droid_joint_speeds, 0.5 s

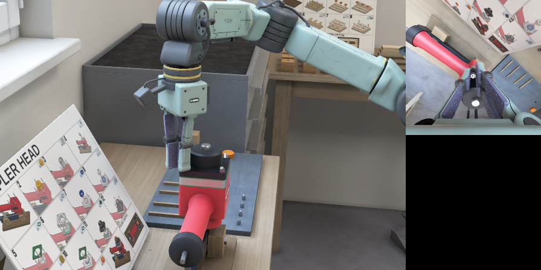R joints 25 112 -85 81 -68 97 35, 753 180 200, 0 1 -100, 41 -91 -1, 10. Torso joints 600. Base. Camera 843 1219 628, -11 -93 -34, -99 11 3

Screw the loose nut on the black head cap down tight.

[-0.03, -0.14, 0.16, 0.02, -0.14, 0.13, -1.72, 0.88, 0.000, 0.000, 0.000, 0.000]
